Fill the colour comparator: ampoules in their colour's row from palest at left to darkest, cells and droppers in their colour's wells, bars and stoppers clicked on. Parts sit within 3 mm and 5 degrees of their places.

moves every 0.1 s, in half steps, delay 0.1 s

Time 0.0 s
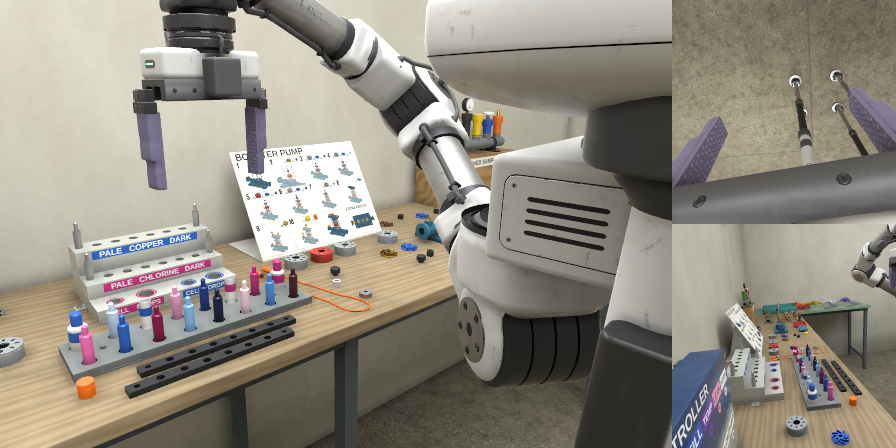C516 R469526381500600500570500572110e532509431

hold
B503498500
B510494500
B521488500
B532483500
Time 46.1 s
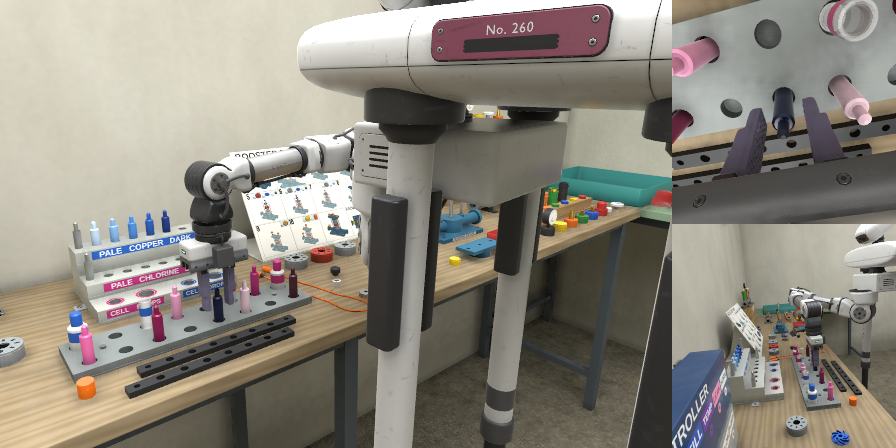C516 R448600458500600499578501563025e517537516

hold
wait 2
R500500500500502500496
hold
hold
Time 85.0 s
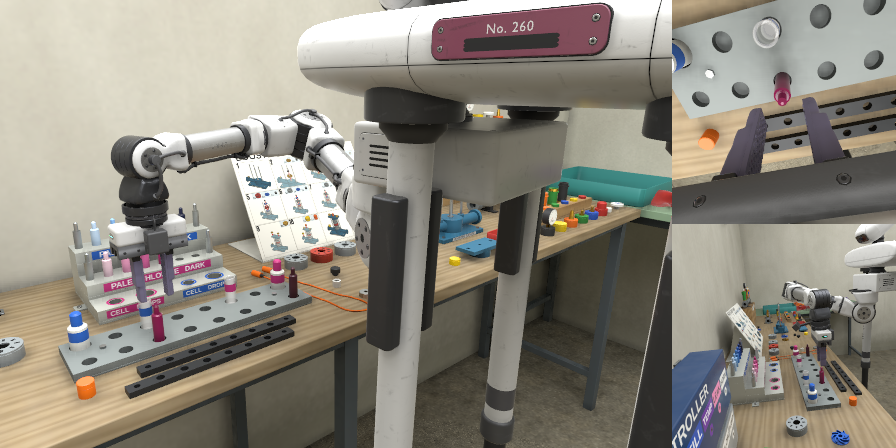C516 R427587440500600500578500563034e489527506

R499536501
R499548501
R499548501
R500542500
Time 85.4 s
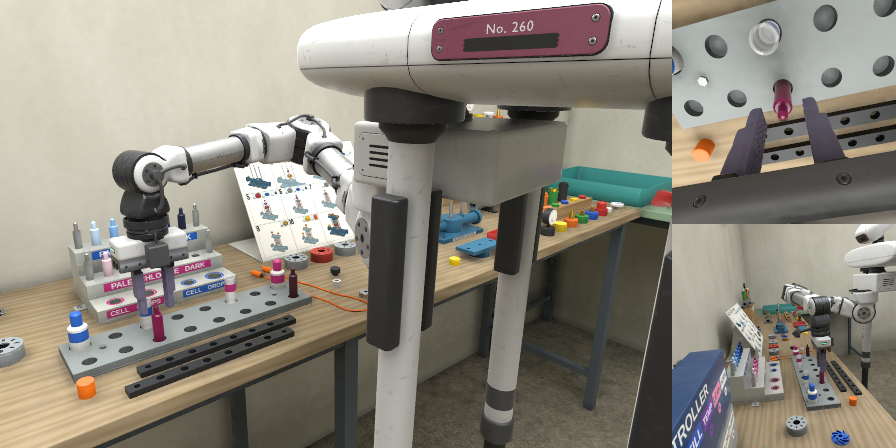C516 R426595440500600500578500563034e488531507

R501534499
R500520500
hold
hold
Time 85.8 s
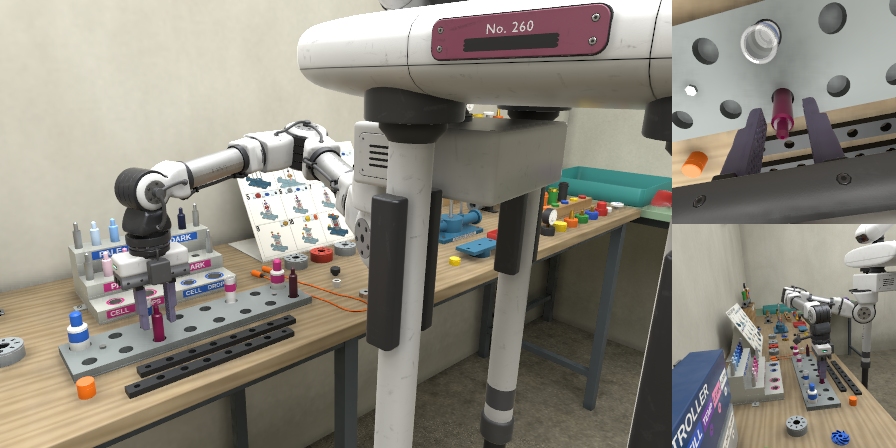C516 R427600440500600500578500563034e487533507

R500500500500500500480
hold
hold
hold
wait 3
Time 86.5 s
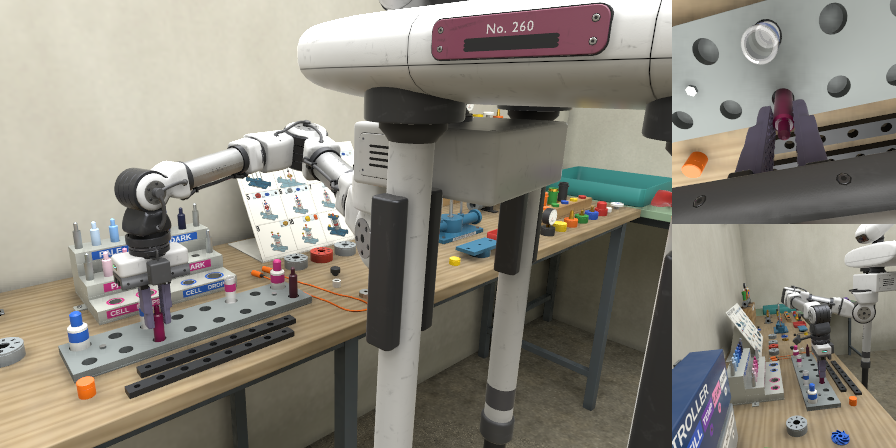C516 R427600440500600500578500563017e487533507

hold
R500470500500500500496
R500438506
R496412527
R491412551
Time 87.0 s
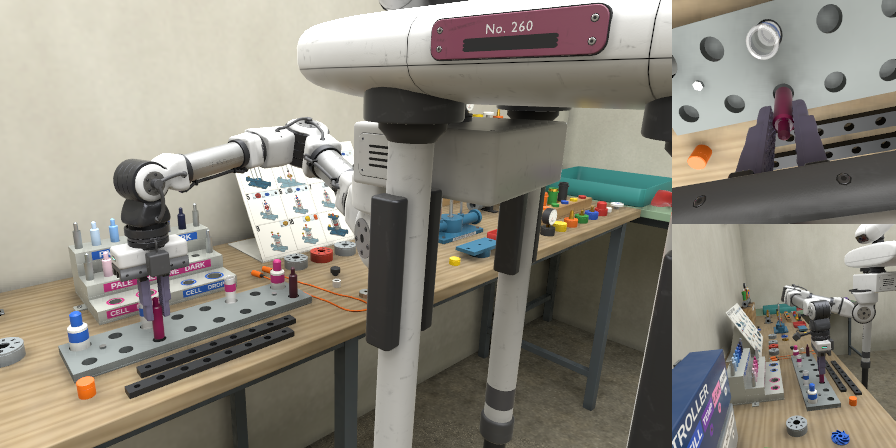C516 R427592441500600500578500563017e489529507

R485434582
R482462602
R481484614
R481492617
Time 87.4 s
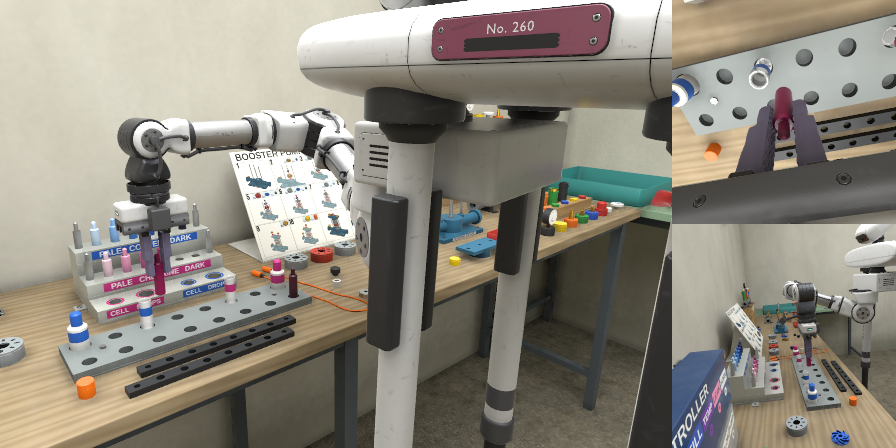C516 R424580458501600499578500563017e499528510

R482496619
R479496619
R479496619
R479496619
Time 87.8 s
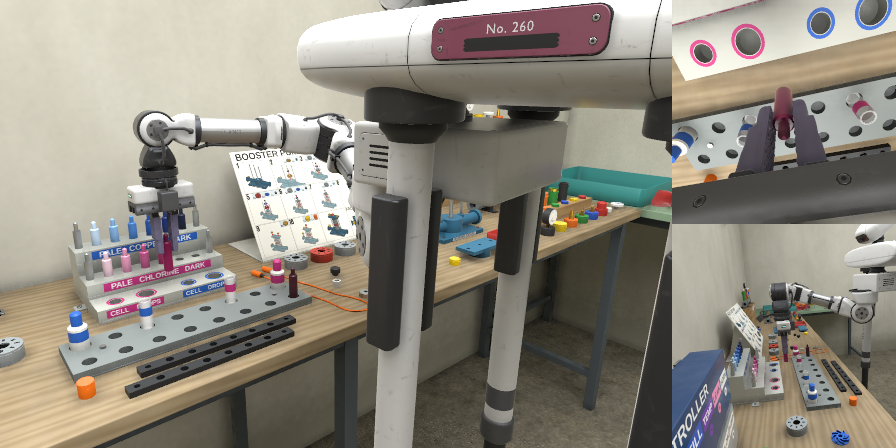C516 R420579482501600499578500563017e504531513

R481498617501500501500
R479502613
R484516592
R490530564
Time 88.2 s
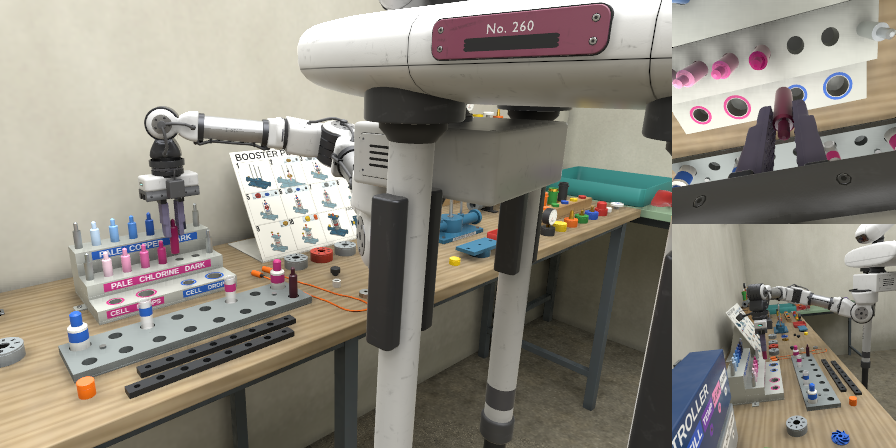C516 R416579505500600499578500563017e505534514

R494530531
R497518511
hold
R500502497
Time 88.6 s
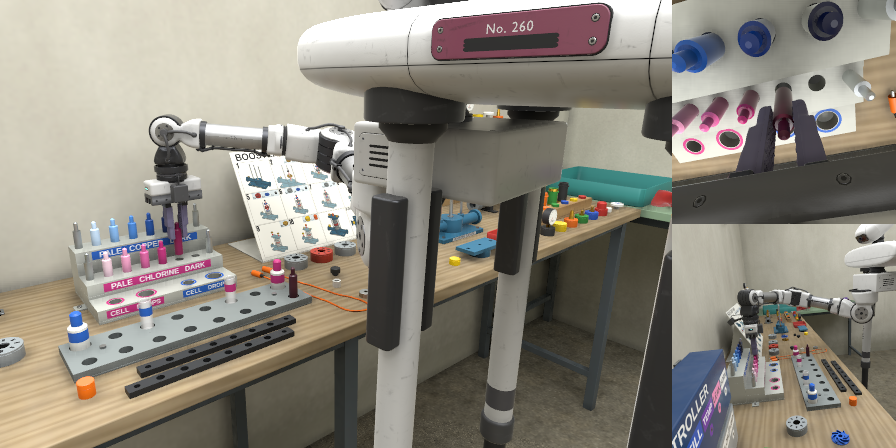C516 R415584511500600500578500563017e505536514

hold
hold
hold
R500508500
R500518500
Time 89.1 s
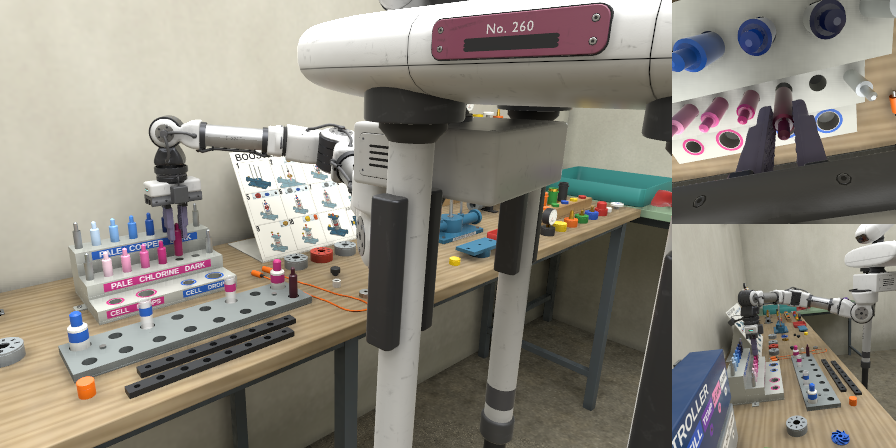C516 R415585511500600500578500563017e505537514

R500524500
R500526500
R500528500
R500530500
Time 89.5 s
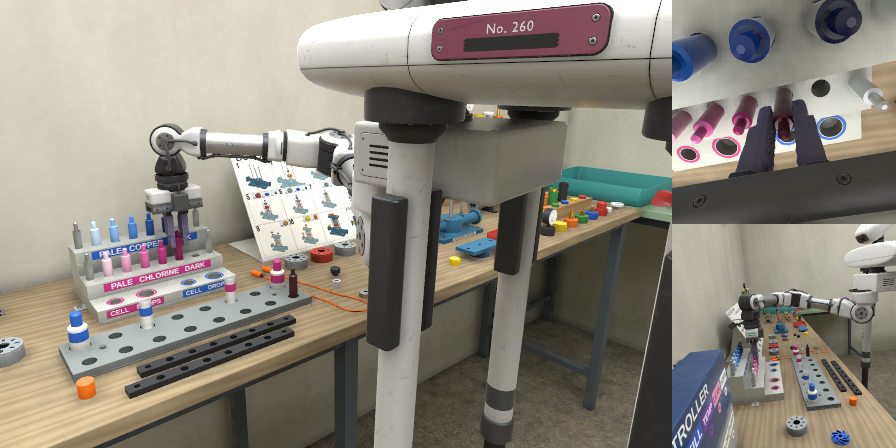C516 R415590511500600500578500563017e505539515

R500522500
hold
hold
R500500500500498500510
R500500500500498500509
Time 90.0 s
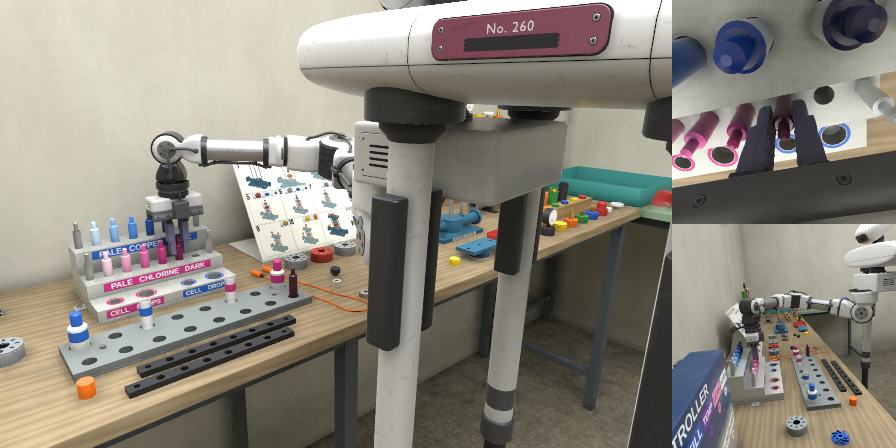C516 R415593511500600500578500563017e505540515

R500500500500500500500
hold
hold
hold
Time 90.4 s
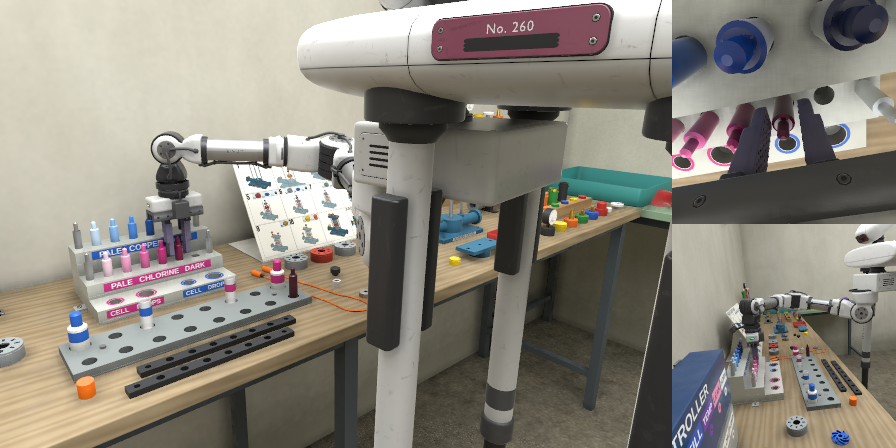C516 R415593511500600500578500563026e505540515

R500496500
R500474500
R501446499
R510420496
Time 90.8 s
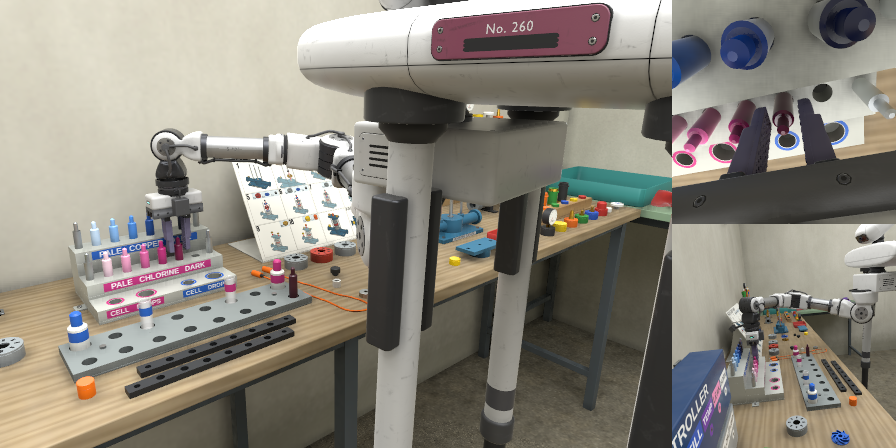C516 R415588511500600500578500563026e505538515

R524410490500500500508
R552430479
R579462469
R596496464e592488508
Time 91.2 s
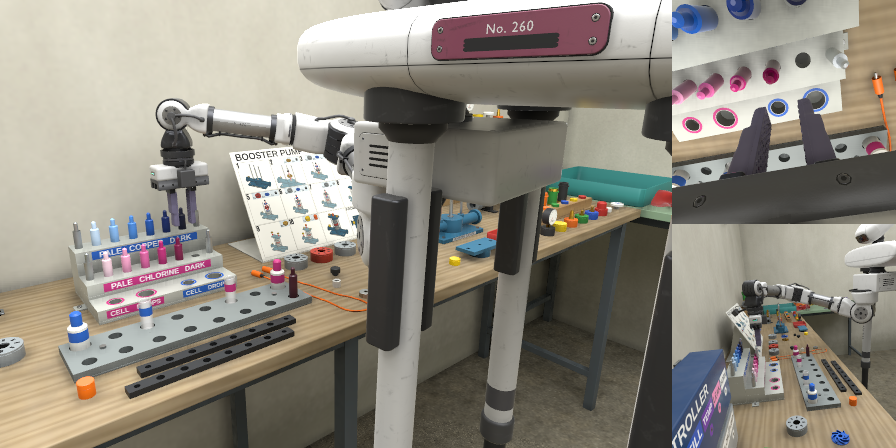C516 R424574507500600500578500563026e513531515

R601514460
R601524460
R601528460
R601528460
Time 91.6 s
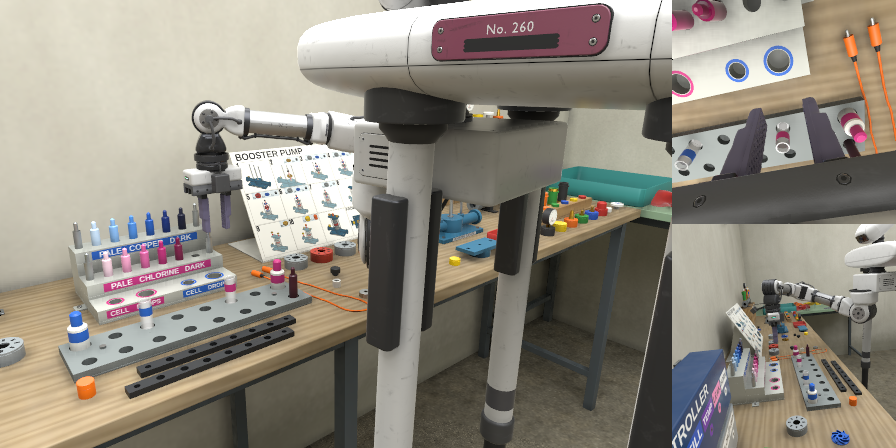C516 R444578499500600500578500563034e533532515

R601528460
R601528460
R601528460
R598526460
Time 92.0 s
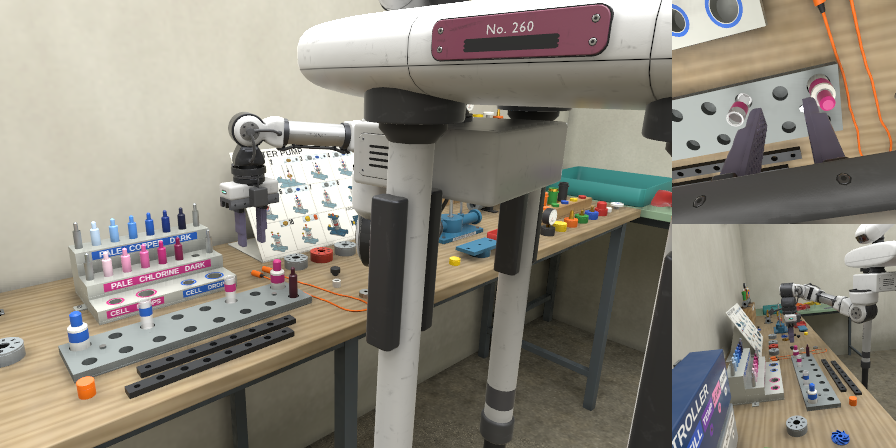C516 R464583491500600500578500563034e552535513

R594524461
R577520469
R555516476
R530508487
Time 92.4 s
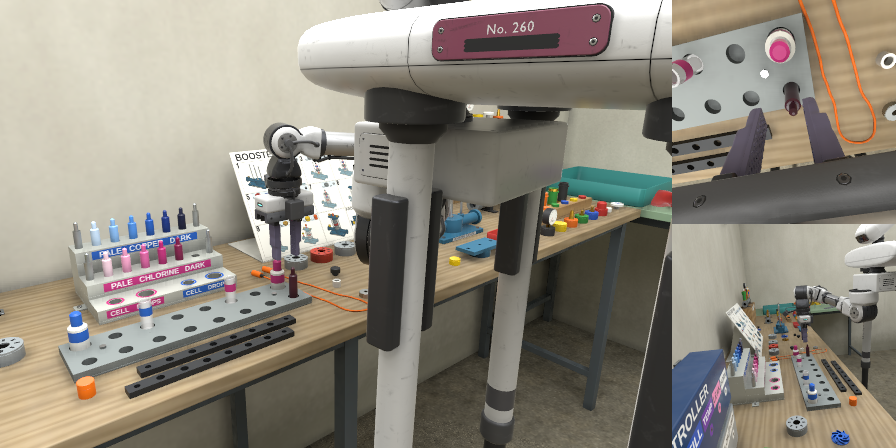C516 R480587485500600500578500563034e567540507

hold
hold
hold
hold
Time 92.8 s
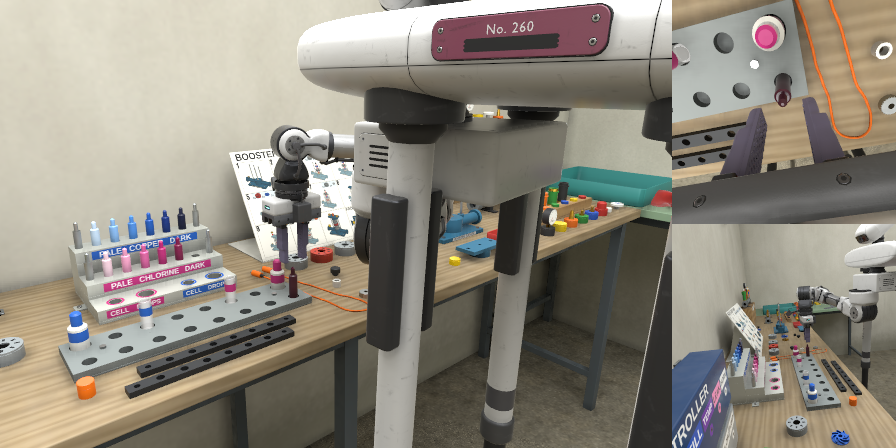C516 R481587484500600500578500563034e568540507

R500518500
R500538500
R500550500e501516501
R500548500
R500542500
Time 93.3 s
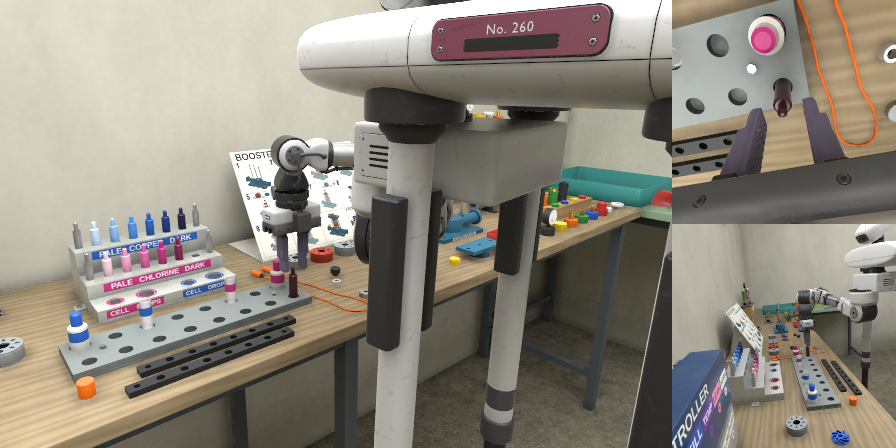C516 R481595484500600500578500563034e569543507

R500534500
R500520500
hold
hold
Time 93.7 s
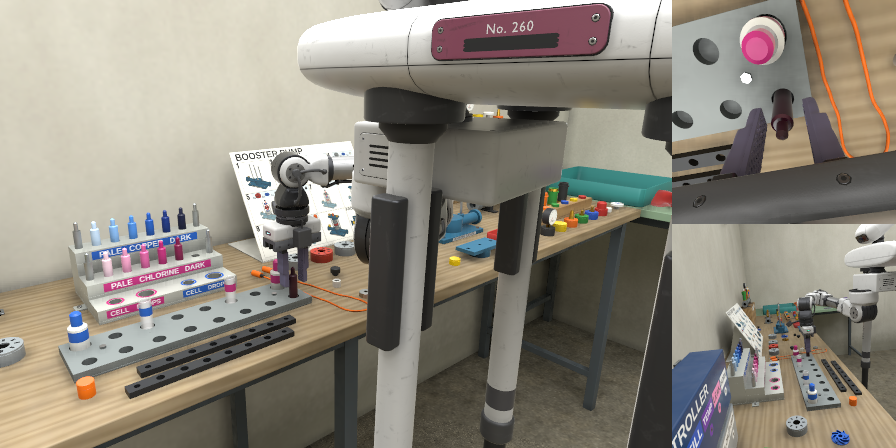C516 R481600484500600500578500563034e569545508

R500500500500500500480
hold
hold
hold
hold
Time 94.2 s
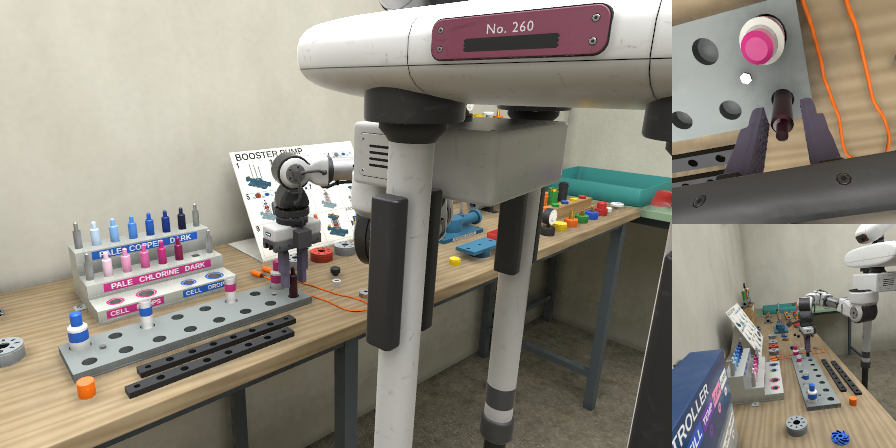C516 R481600484500600500578500563017e569545508

hold
hold
R500500500500500500496
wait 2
R500468500
R499436501
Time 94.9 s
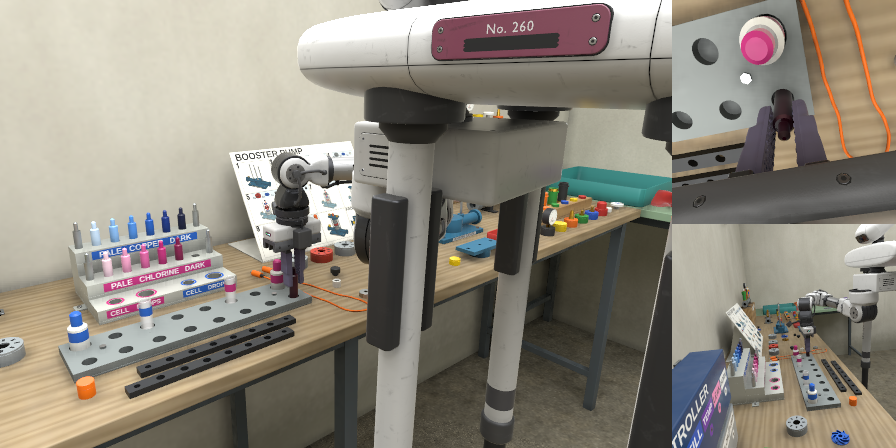C516 R481599484500600500578500563017e569545507

R491406506
R477398511
R450412527
R422440543
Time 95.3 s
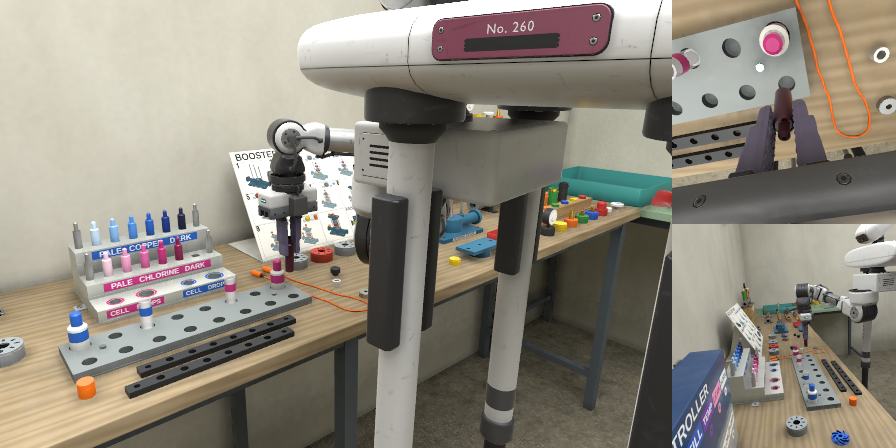C516 R477580487500600500578500563017e564535508

R402472554
R395492559
R392504559
R392508559
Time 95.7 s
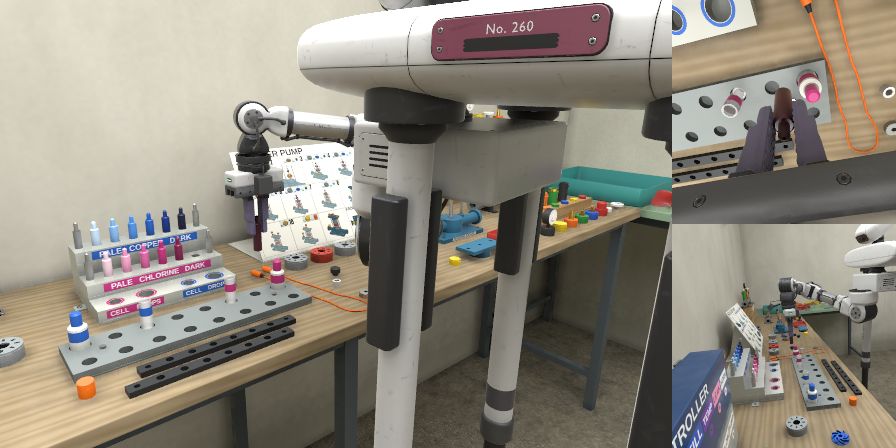C516 R457576498501600499578500563017e544532514

R394508560
R392508561
R392510561
R396516557
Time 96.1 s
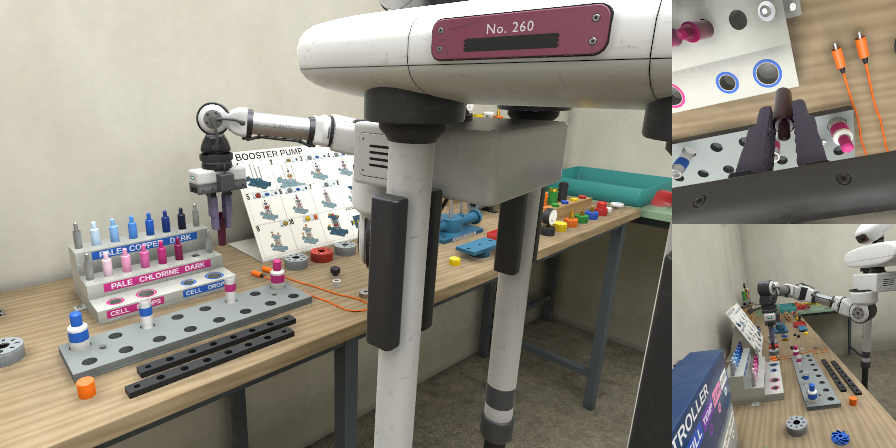C516 R435578510501600499578500563017e524533516

R416528546
R442536532
R470532518
R490522507
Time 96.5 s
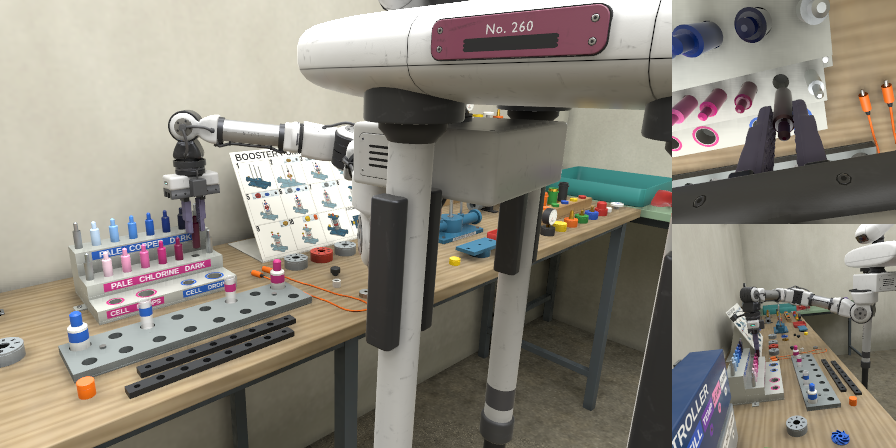C516 R423583517501600499578500563017e512536516

hold
R500504500
hold
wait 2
R500508500501500499500
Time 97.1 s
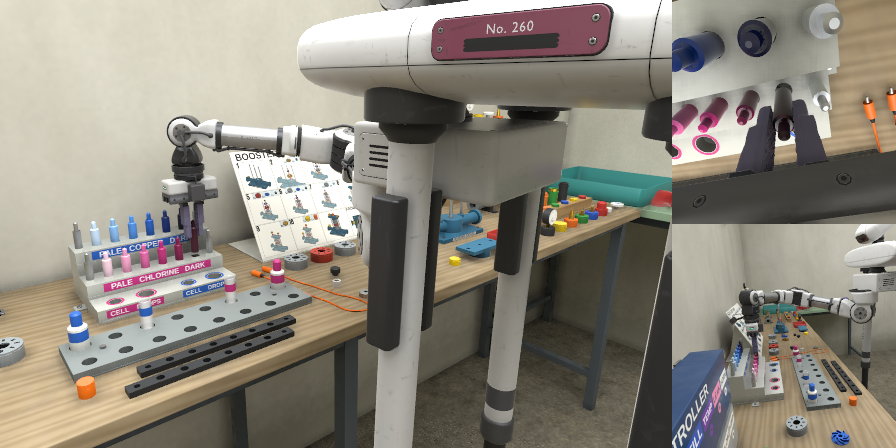C516 R422585517500600500578500563017e512537516

R500516500
R500524500501500499500
R500526500
R500530500
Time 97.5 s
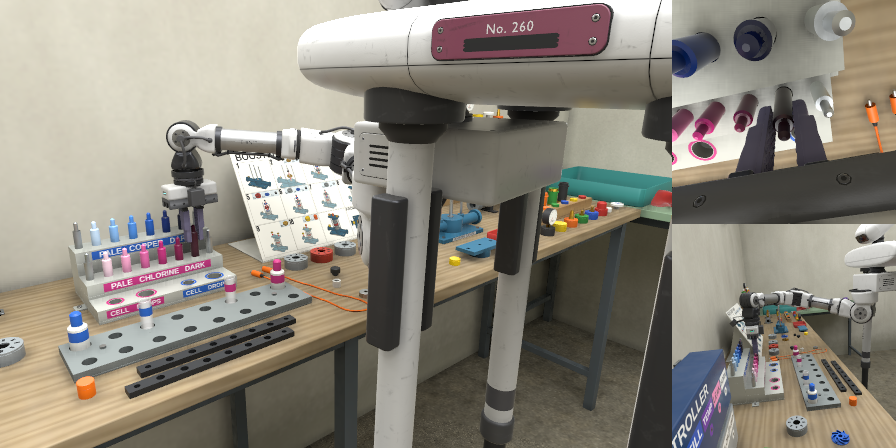C516 R422589517501600501578499563017e512539516

R500530500
R500522500
hold
hold
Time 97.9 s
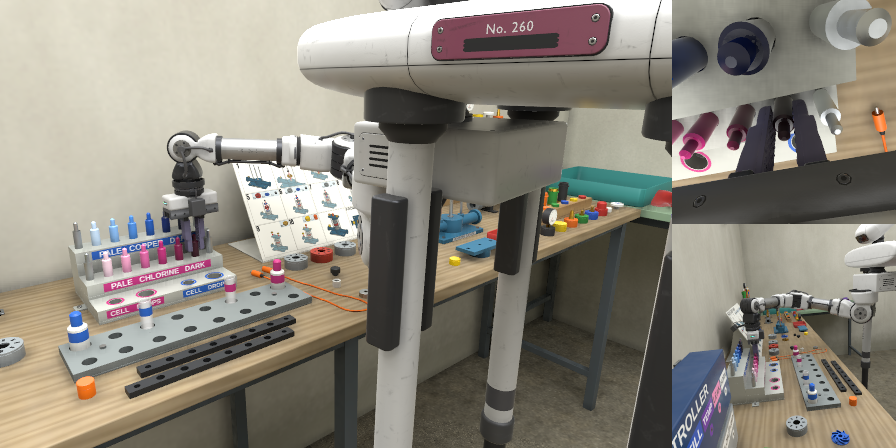C516 R422593517501600501578499563017e512541517

hold
R500500500500500500510
R500500500500500500509
hold
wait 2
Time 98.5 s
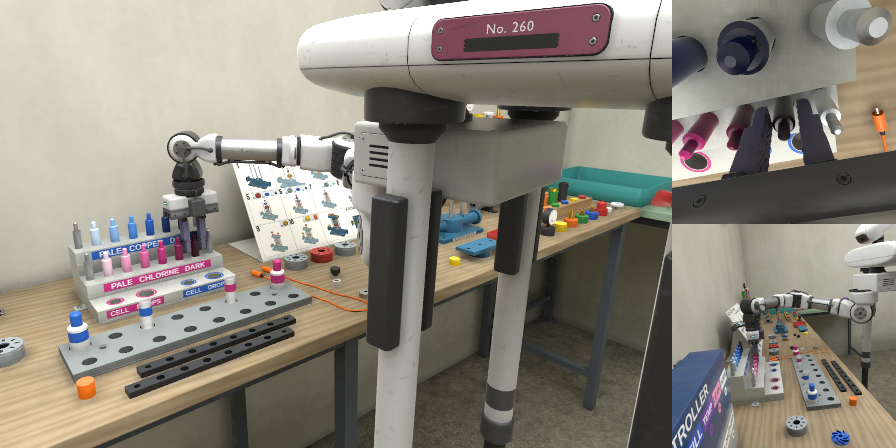C516 R422593517501600501578499563026e512541517

hold
R500484500
R501454499
R510428487500500500512
R524418465
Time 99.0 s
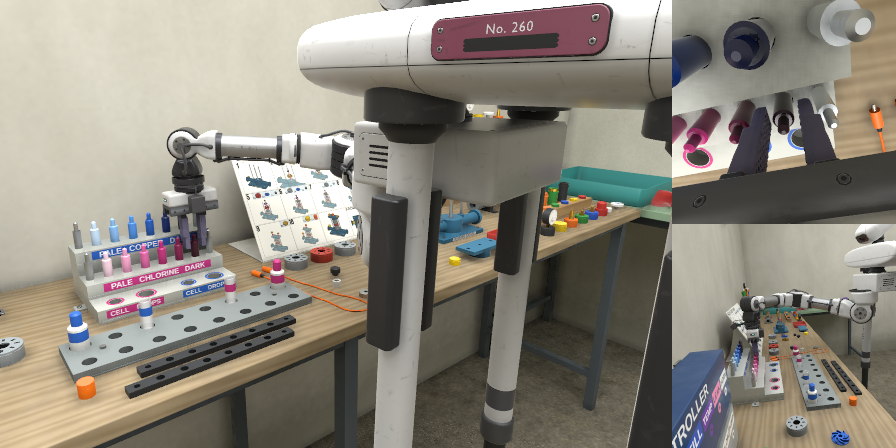C516 R423587517501600501578499563026e512537516

R543440441e535458493
R557480421
R566514410
R569528404
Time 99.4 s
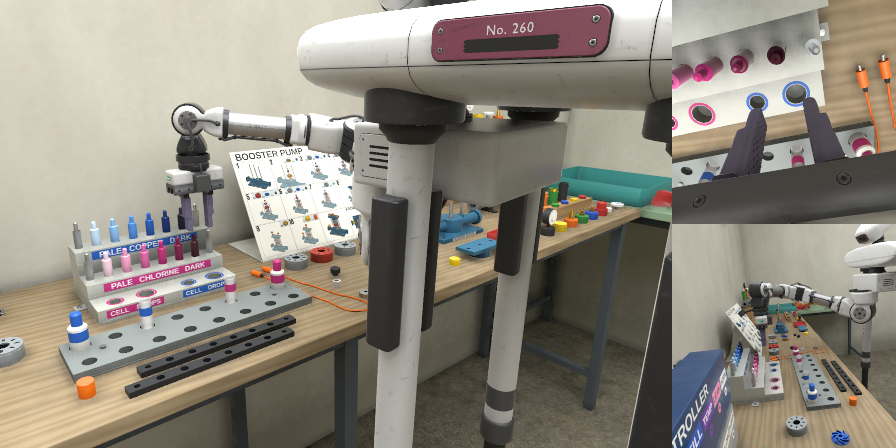C516 R432578504501600501578499563038e521531515

R567532406497500500500
R569534407
R559532417
R547526434
